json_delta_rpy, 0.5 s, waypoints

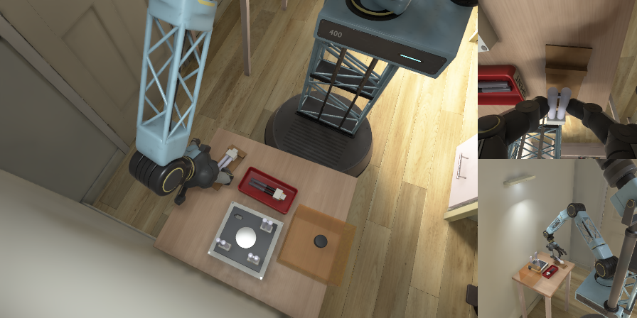R 633 -188 73, -48 7 -88, -10 -99 -3, 19, tips 0 -22 175, 30 104 171, 0 20 178, -30 104 171. Camera 839 55 783, -33 -26 -91, -51 86 -6

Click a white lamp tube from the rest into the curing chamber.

{"arm": {"position": {"x": 24.3, "y": 37.6, "z": 50.0}, "rotation": {"roll": 0.4, "pitch": -32.5, "yaw": 2.8}, "grip": 0.02, "thumb": {"thumb_x": 0.0, "thumb_y": 20.2, "thumb_z": -8.5}, "index": {"index_x": 0.0, "index_y": -9.6, "index_z": 4.3}, "middle": {"middle_x": 0.0, "middle_y": -30.6, "middle_z": -14.5}, "ring": {"ring_x": 0.0, "ring_y": -9.6, "ring_z": 4.3}}}
